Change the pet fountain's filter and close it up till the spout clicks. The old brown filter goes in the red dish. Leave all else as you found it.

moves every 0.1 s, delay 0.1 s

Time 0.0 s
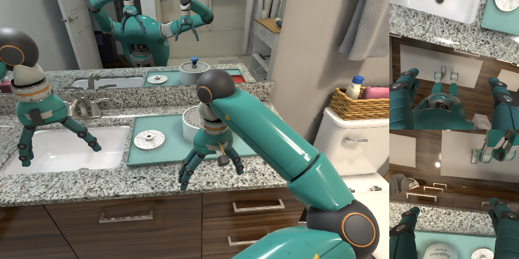C537 R503609344500600500403500475126t500425646i512574647m488574647e549585296 L416591348500600499597500526126t500575645i512426647m488426647e356557310

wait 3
R501500500
R502500501501501501500
R502499501
R502499501501502501500e501503500
R503500502e502505500
R504500502501502501500e502504499
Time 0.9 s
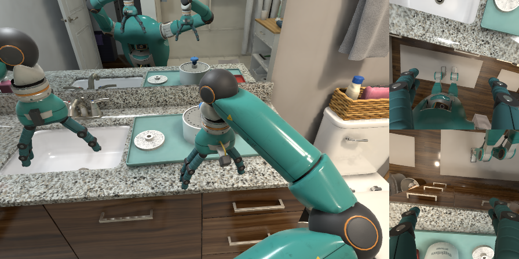C537 R504608345498600502403499477126t500425646i512574647m488574647e550586295 L416591347500600499597500526126t500575645i512426647m488426647e356557310

R504500502501502502500e502504498
R504500502501503502500e502504498
R505500503501503502500e502505499
R505500503501503502500e503506498
R505501503502503503500e503507498
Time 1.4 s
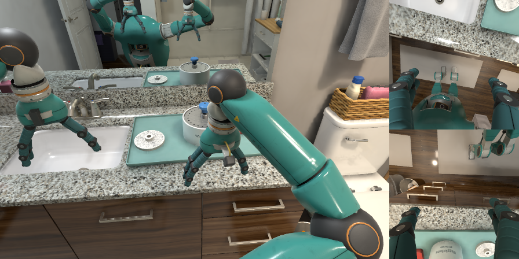C537 R506608346496600504402496481126t500425646i512574647m488574647e551588294 L416591348500600499597500526126t500575645i512426647m488426647e356557310

R506501504502504503500e504509497
R506501504501504504500e503509499
R505502505501503504500e503510499
R505503505502503504500e503510499
R505503506501504504500e503512500
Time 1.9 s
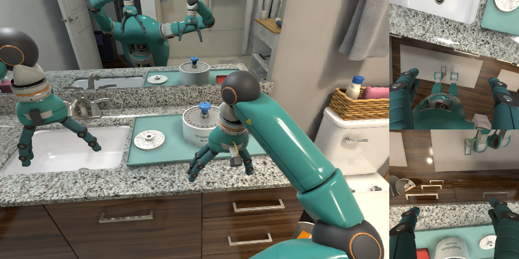C537 R509609348490599508401491487126t500425646i512574647m488574647e552593293 L416591348500600499597500526126t500575645i512426647m488426647e356557310

R504503507501504505500e502512502
R504505507501503505500e502513502
R503505507501503505500e502514502
R502505508501503505500e501515504
R500506509501503506500e499514507
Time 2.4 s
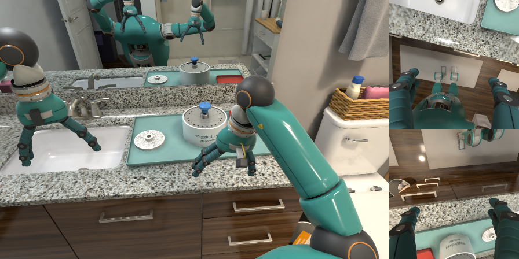C537 R512611351482598511402482494126t500425646i512574647m488574647e554600294 L416591348500600499597500526126t500575645i512426647m488426647e356557310

R499507510500502506500e499517508
R497507510500501506500e498516509
R495506511500501506500e497515510
R494506512500501506500e496514511
R492506513500501505500e495515513
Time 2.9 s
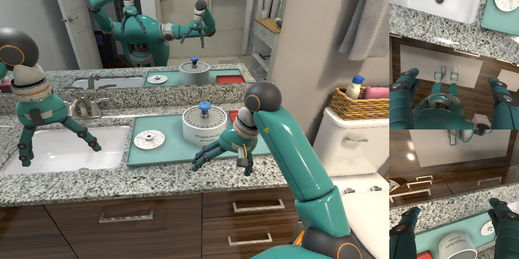C537 R511614357471595514404471497126t500425646i512574647m488574647e553608298 L416591348500600499597500526126t500575645i512426647m488426647e356557310

R490506513500500505500e494514515
R487505513500499506500e492513516 Le500501500
R485505514500499505500e491512516
R484503514500499505500e490510517
R482502513500498504500e488509519
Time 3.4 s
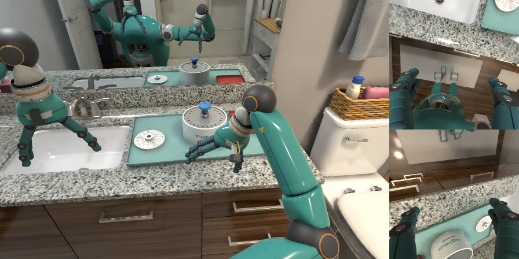C537 R505617365462591514408462496126t500425646i512574647m488574647e550615307 L416591348500600499597500526126t500575645i512426647m488426647e356557310

R480500513500497504500e487508519
R478499513500497504500e485505521
R477498513500497503500e485504520
R476497512501497502500e485502519
R475494511501497502500e484500519
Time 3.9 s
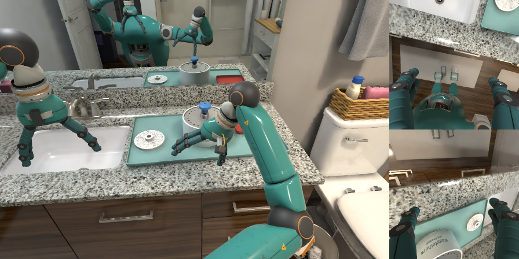C537 R495617373455588512411455492126t500425646i512574647m488574647e544619318 L416592348500600499597500526126t500575645i512426647m488426647e356557310

R475493510501496502500e483499519
R475492509501496501500e483497518
R475490508501497500500e483495517
R476489507502497500500
R477488506502497500500
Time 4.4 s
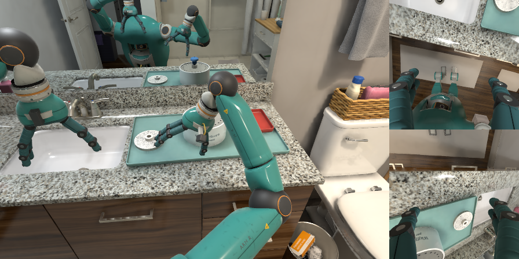C537 R482613379453587510412454485126t500425646i512574647m488574647e535617330 L416592348500600499597500526126t500575645i512426647m488426647e356557310

R478487504502497499500
R479487503502497499500
R480487502502498499500e485489511
R481486502502498498500e487484509
R483486501502498498500e489485507
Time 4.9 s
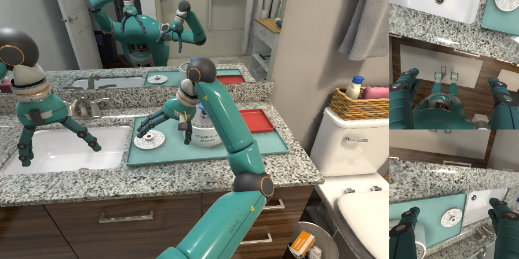C537 R470606383454588510412457479126t500425646i512574647m488574647e527611338 L416591348500600499597500526126t500575645i512426647m488426647e356557310

R484486500503498498500e488488507
R485485500e489488506
R486487500502499498500e490487505
R488488499502499498500e491488504 Le499499499
R490488499503499498500e492488503 Le500499498
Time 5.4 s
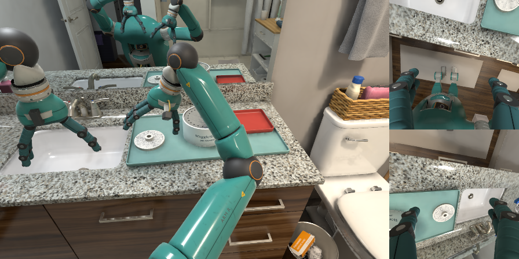C537 R462599384458590512411461475126t500425646i512574647m488574647e521603342 L416591347500600499597500526126t500575645i512426647m488426647e356557310

R491490499e492491503
R492490499502500499500e493489502
R493491499502500498500e496490500
R494493498502500499500
R495494499
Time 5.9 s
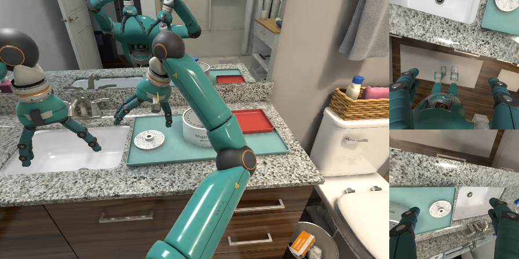C537 R457593384461591515410466473126t500425646i512574647m488574647e517597344 L416592348500600499597500526126t500575645i512426647m488426647e356556309

R497496500501500499500
R498496500
R498498499
hold
R500500500
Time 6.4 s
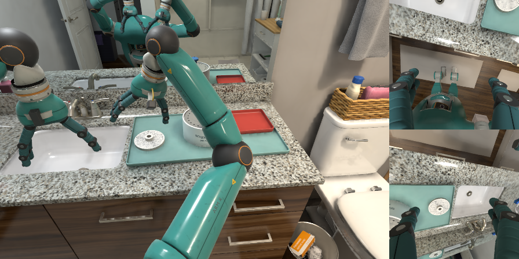C537 R455591384462591517410467472126t500425646i512574647m488574647e515595345 L416591348500600499597500526126t500575645i512426647m488426647e356556309

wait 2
B501499500
B504496501
B510490502
B516483504
B521477505
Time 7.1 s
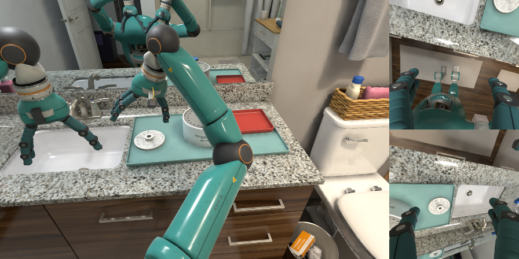C537 R455591385462591517410467472126t500425646i512574647m488574647e516595347 L416591349500600499597500526126t500575645i512426647m488426647e357556311

B526472505
B529469506
B531467507
B532466507
B532466507
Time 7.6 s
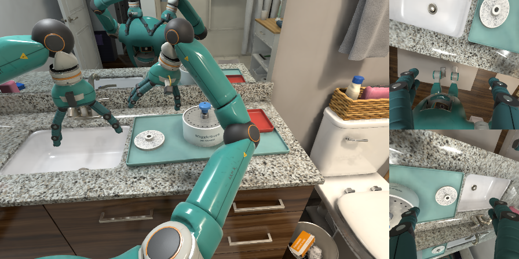C537 R464591404462591516410467470126t500425646i512574647m488574647e525595367 L425591367500600499596500528126t500575645i512426647m488426647e367556328

B529469507
B526472506
B522477505
B517482504
B512488502
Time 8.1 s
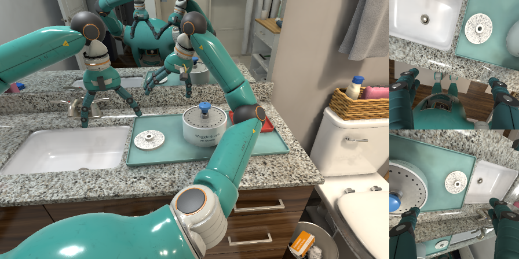C537 R472591425461591515411467468126t500425646i512574647m488574647e533595389 L434592387500600499595500530126t500575645i512426647m488426647e376556345

B506494501
hold
hold
hold
hold
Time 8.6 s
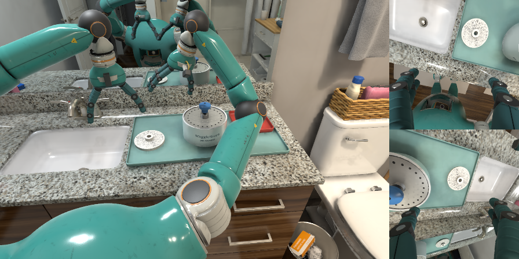C537 R473591429461591515411467468126t500425646i512574647m488574647e535595393 L436591390500600499595500531126t500575645i512426647m488426647e378556349

hold
hold
hold
R502500500500501499500t500506500i500494500m500494500 L503501502500497498500t500494500i500506500m500506500
R503501501499501498500t500512500i500488500m500488500 L506502504499492496500t500488500i500512500m500512500
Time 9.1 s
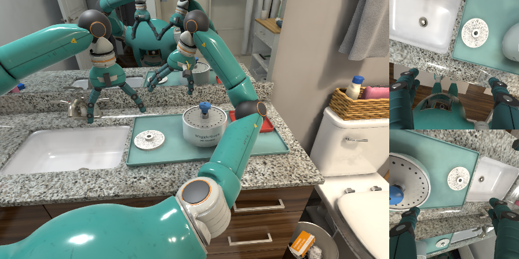C537 R473591429461591515411467468126t500425646i512573647m488573647e535595393 L436591391501600499595500531126t500575646i512426647m488426647e378556349

R505501502499501498500t500511500i500489500m500489500e502494498 L509503506498488494500t500489500i500512500m500512500
R506501502498502497500t500509499i500490499m500490499e507491494 L511504508498485492500t500490500i500511500m500511500
R508501502498503496500t500507500i500489500m500489500e505490495 L514505509498484491500t500493500i500504500m500504500
R509501503498503496500t500506500i500489500m500489500e505492495 L517506510498484491500t500494500i500504500m500504500
R511502504498502496500t500506500i500495500m500495500e505492495 L519507512498484491500t500496500i500504500m500504500
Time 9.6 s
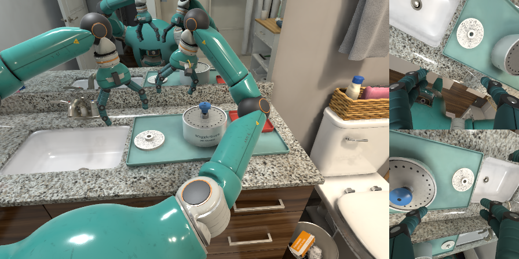C537 R476592429467594513408472472097t500441646i512555647m488555647e536592392 L442594394514599497583490554100t500559646i512442647m488442647e379558351

R512502504499502497500t500507500i500496500m500496500e507493494 L520506512498483491500t500501500
R513503503499502497500t500507500i500497500m500497500e507492494 L520507511498483491500t500500499i500503500m500503500
R515502503498503496500t500506501i500491500m500491500e507494494 L520507511498484491500t500500499
R515503504498503496500t500499500i500498500m500498500e506492494 L520507511498484491500t500488500i500509500m500509500
R514503505498502497500t500500499i500498500m500498500e506492494 L521506511498484491500t500497500i500502500m500502500
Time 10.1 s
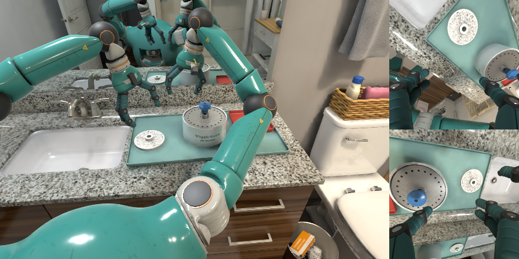C537 R484593431474596511405477477079t500450646i512546647m488546647e540588388 L454597400531595500560481578093t500556645i512446647m488446647e381562354

R515503505498502497500t500516498i500489499m500489499e506494494 L521507511498484492500t500501500i500498500m500498500
R515502504499502496500t500502500i500502500m500502500e505493494 L521506511498483491500
R514503504499503496500t500498500e505494494 L520507511498483491500
R514502504498503496500e504493494 L520507511499484491500
R515502504498502496500e504492494 L520507511499484491500
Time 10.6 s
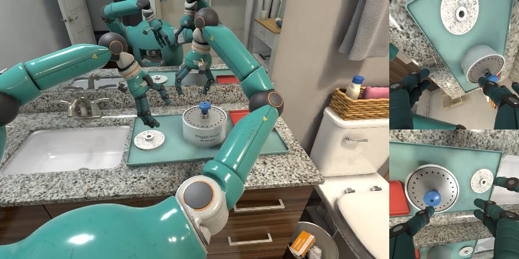C537 R492595433481598509403482482076t500453646i512546647m488546647e543584385 L466601406545589507529478593091t500555646i512446647m488446647e384564355

R514503504498502496500e503493495 L520507511498484491500
R513503504498503496500e502493495 L521506511498484491500
R513502504499503496500e502493495 L521507512498483491500
R512501504499502497500e501493496 L521507512498483491500
R511502503498502497500e500493497 L520506511498484491500
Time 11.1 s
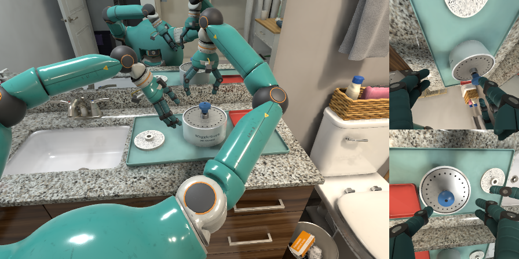C537 R500596435488599506401489487079t500451646i512548647m488548647e544580382 L478604412555582519495480598092t500555645i512446647m488446647e386566356

R509502503498503496500e499493497 L519507512498484492500
R508501503499503496500e499492497 L520507513498484492500
R507501502499502496500e498493498 L520507513498483491500
R506501501498502496500e497493498 L519507513498483491500
R505501501498502496500e496493499 L518507513499483491500
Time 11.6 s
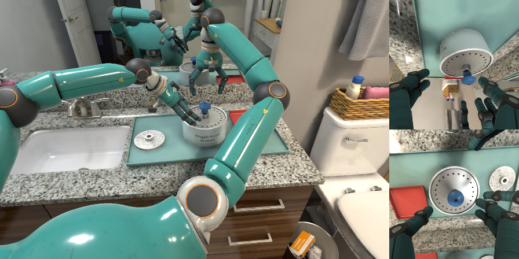C537 R505597436495600503400495492079t500451646i512548647m488548647e544576380 L489608419559574533462489592092t500555645i512446647m488446647e393566356

R504501502498502497500e496493499 L516506513499484491500
R503501501499502497500e497494499 L514506511498484491500
R502500501500502498500 L511505510498483491500
R501500500500501499500 L509504509498483491500e516494493
L507503507498484492500e513498495
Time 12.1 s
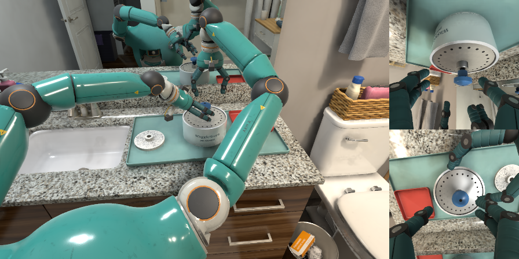C537 R507597437500600500400500496079t500451646i512548647m488548647e542573380 L497611426557566549434501575092t500555645i512446647m488446647e403564353

L505502505498487493500e510499497
L503502503499491495500e507499498
L502500502500495497500
hold
L500500500
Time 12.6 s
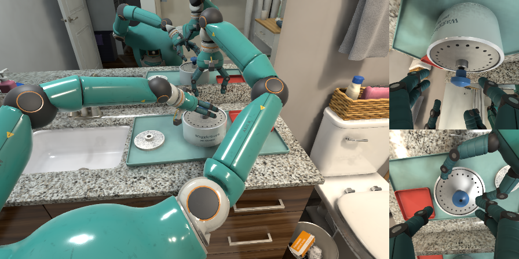C537 R507597437500600500400500496079t500451646i512548647m488548647e542573380 L500612428554562557422509563092t500555645i512446647m488446647e408563351

hold
hold
hold
R494509500t500506500i500496500m500496500 L497508504e495508506
R488519500 L494515507e492513510
R490527500i500495500m500495500 L493520507499500500500
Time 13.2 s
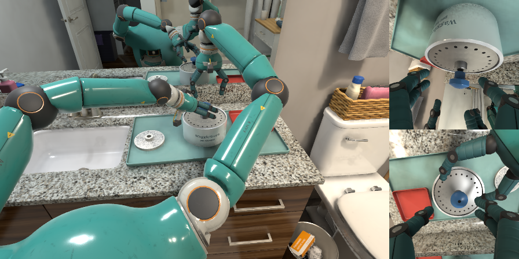C537 R505600436500600500400500496075t500454646i512546647m488546647e542573380 L499614429554562557422509563092t500555645i512446647m488446647e407564352

R495528500t500504500i500495500m500495500 L495520505
R499523500t500504500i500495500m500495500 L498517503
R500516500t500504500i500495500m500495500 L500511501
R500508500t500505500i500495500m500495500 L499509500
Rt500505500i500495500m500495500 L499509499
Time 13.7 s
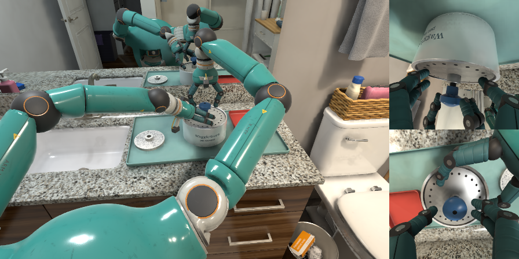C537 R503612437500600500400500496062t500461646i512539647m488539647e545577380 L497622431554562557423509563091t500555645i512446647m488446647e406568355

Rt500505500i500495500m500495500 L500509499
Rt500505500i500495500m500495500 L500509500
Rt500505500i500495500m500495500
Rt500505500i500495500m500495500
R500501501t500505500i500495500m500495500
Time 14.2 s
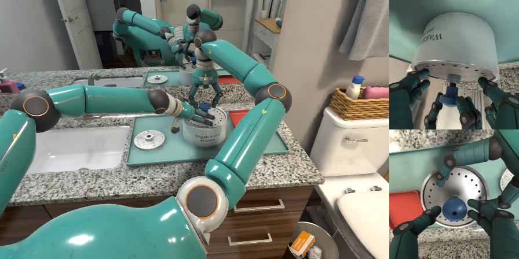C537 R503612436500600500400500496047t500468646i512532647m488532647e545577380 L497622431554561558423508563091t500554645i512446647m488446647e407568355

Rt500505500i500494500m500494500 Lt500502500
Rt500501500i500494500m500494500
Ri500498500m500499500
Rt500516495i500489497m500489497 Li500501499
Rt500531487i500478492m500478492
Rt500540479i500469487m500469487
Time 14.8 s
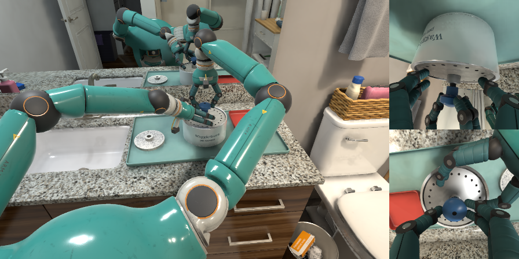C537 R503612436500600500400500496038t500472645i512527647m488527647e545578380 L497622431554561558423508563091t500555645i512446646m488446647e407568355

Rt500538481
Rt500538481m500469488
Lt500502501i500500501
R500500502
hold
Lt500502500
hold
R500498501
R500496501
R499493501
R499490501
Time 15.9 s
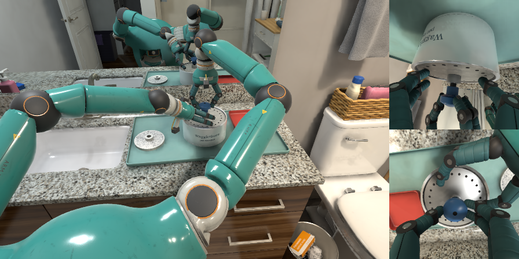C537 R503612437500600500400500496036t500474645i512526646m488527646e545578380 L497622431554561558423508563092t500555646i512446647m488446647e407568354

R500489501e495493501
R500490501e496493500 Lt500502499i500499500
R500489501
R500489501
R500492501
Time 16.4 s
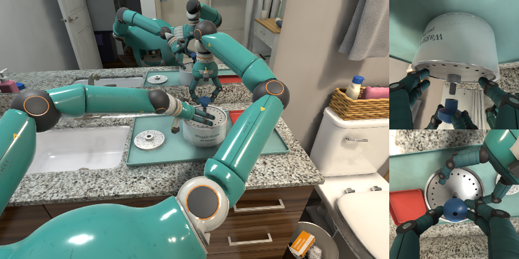C537 R503605437500600500400500496035t500474645i512526646m488527646e543575380 L497622431554561558423508563092t500555645i512446647m488446647e407568355

Lt500502500
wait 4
Lt500502501
R499500501 L499507499
R491496505500498500500 L498499497
R480492511500496500500 L493488494i500499500
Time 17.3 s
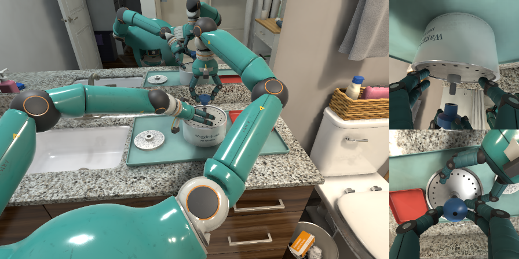C537 R502604437500600500400500496035t500474645i512526646m488527646e542574381 L497622431554561558423508563092t500555646i512446647m488446647e407568355

R467490517500494500500 L480478487e472485496
R458492520500492500500 L466474480t500499500e453484496
R453499522500491499500 L457478478i500501500e443490497
R453507523500491500500 L454483478t500498500e440498497
R458520522500491500500 L453486479e439507497
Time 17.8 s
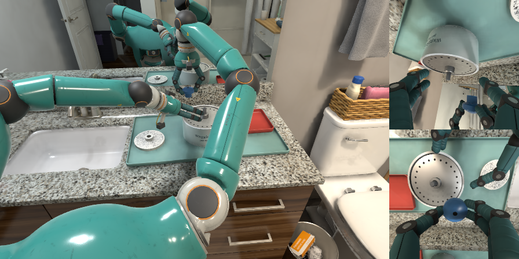C537 R485600447500600499401500483035t500474645i512526646m488527646e522571390 L483612423553562557422509562093t500556646i512446647m488446647e389561353

R464531519501491500500 L452487479e440513495
R471541514501491500500 L451489480
R479547510501491500500 L450491480
R488549506500491500500 L450492480
R493548504500491501500 L451493480
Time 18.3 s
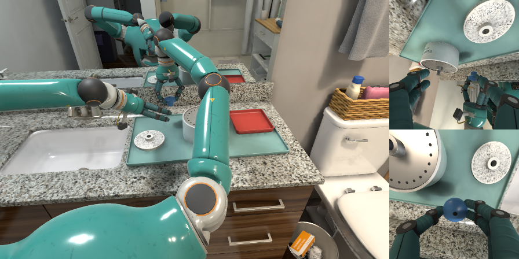C537 R467618457501600500406501467035t500474645i512526646m488527646e507578397 L456605413554562557422509562092t500555646i512446647m488446647e357564348

R497541502500491501500 L450494480e457503468
R499530500500492500500 L451495481e460504466
R500520500500493500500 L455496482
R500514500500495500500 L460497483
R500507500500497500500 L471499488
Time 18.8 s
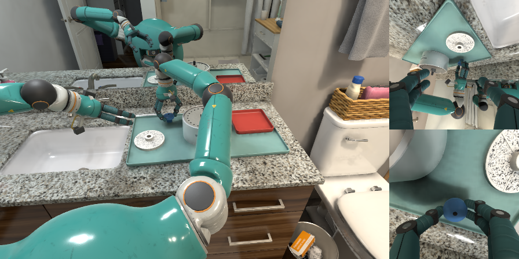C537 R465638458500600500412500452035t500474645i512526646m488527646e510586399 L429602403554562557422509562092t500555646i512446647m488446647e333567332

L481500492
L491500497
hold
hold
hold
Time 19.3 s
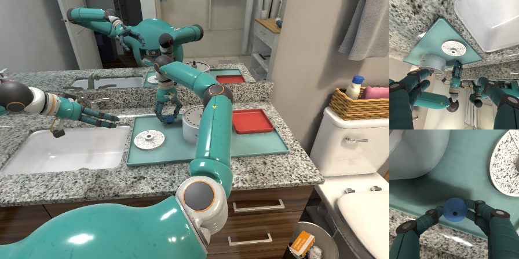C537 R465639458500600500413500450035t500474645i512526646m488527646e511587400 L420602400554562557423510563092t500555646i512446647m488446647e326570325

hold
R500500500t500520493i500484495m500483495
Rt500501500i500499500m500499500
Rt500499500i500501500m500501500
R500499500t500498500i500502500m500502500
Rt500497500i500503500m500503500
R500498500t500493500i500508500m500508500
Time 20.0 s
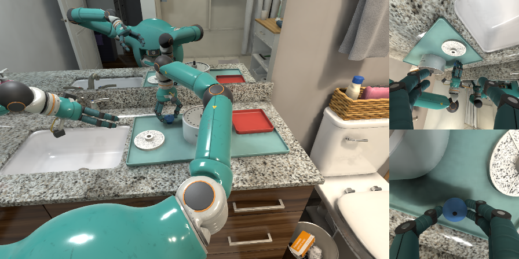C537 R465639458500600500413500450041t500471645i512528647m488529647e511587400 L420602400554562557422510562092t500555646i512446647m488446647e326570325

R500490500t500491500i500509500m500508500
R500479500t500494500i500506500m500506500
R501466500
R503457499m500501500
R507454496
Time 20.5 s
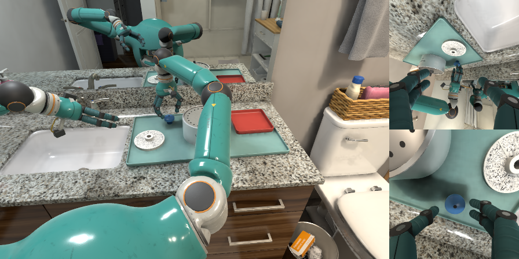C537 R465630458500600500413500450057t500463645i512537647m488537647e509584399 L420602400554562557423510562092t500555646i512446647m488446647e326570325

R512454494
R521458490e511479489
R529465486
R536476483
R540486480
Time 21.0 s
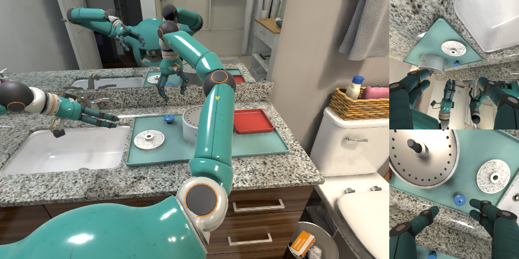C537 R474607453500600500413500450057t500463645i512537647m488537647e513573394 L420602400554562557423510563092t500555646i512446647m488446647e326570325

R543496479
R543503479
R538507481
R532509484
R523509489
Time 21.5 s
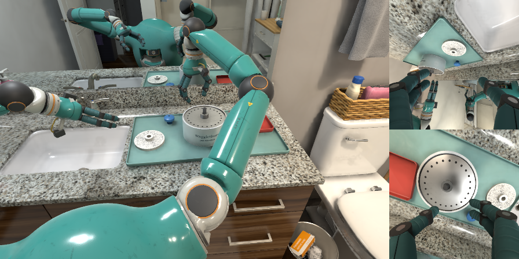C537 R496605441500600500413500450057t500463645i512537647m488537647e536574385 L420602400554562557423510563092t500555646i512446647m488446647e326570325

R514507494
R506504497
hold
hold
hold
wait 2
